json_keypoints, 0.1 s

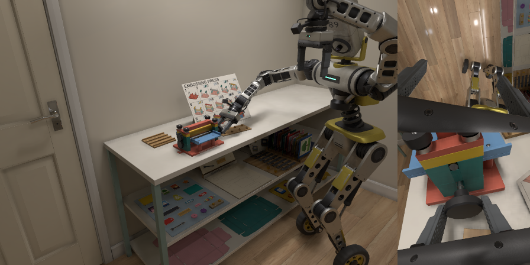R 587 -237 45, 75 33 -58, 41 -91 0, 54. L 459 317 442, 0 0 -100, 0 -100 0, 110. Base. Camera 1062 1123 622, -23 -90 -38, -96 27 -5
{"right": {"points": [497.5, -276.9, 114.8, 571.7, -203.2, 45.3, 602.1, -271.0, 45.5]}, "left": {"points": [458.6, 317.1, 561.9, 458.7, 252.1, 441.9, 458.6, 382.1, 441.9]}, "base": [0.0, 0.0, 0.000]}

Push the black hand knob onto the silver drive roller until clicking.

{"right": {"points": [501.7, -275.5, 114.9, 578.7, -207.9, 45.3, 603.6, -263.6, 45.5]}, "left": {"points": [458.6, 317.2, 561.9, 458.7, 252.1, 441.9, 458.6, 382.1, 441.8]}}
